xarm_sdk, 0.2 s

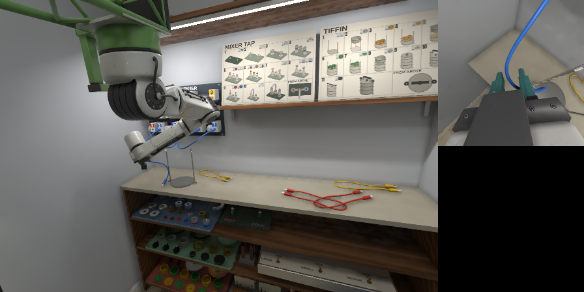R 715 373 152, 63 43 -65, 72 -64 27, 33. Base. Camera -93 -369 476, 90 34 -26, 34 -94 -7
arm.set_servo_cartesian([715.2, 372.8, 152.3, 157.3, -45.6, 65.0])
arm.set_gripper_position(298)
base.move(0.0, 0.0, 0.0)

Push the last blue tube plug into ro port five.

arm.set_servo_cartesian([700.4, 362.8, 167.9, 157.3, -45.6, 64.9])
base.move(0.1, 0.0, 0.0)
